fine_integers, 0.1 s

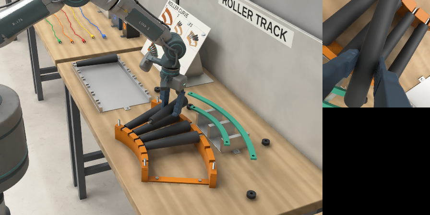R 597 -316 965, -6 4 -100, -28 96 5, 35. Base. Camera -338 -1369 1838, 56 64 -52, 77 -64 3
59654,-31613,96475,4368,-30559,-736,3506,0,0,0

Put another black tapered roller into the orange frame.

57420,-37699,96710,-343,-31000,-346,1948,0,0,0
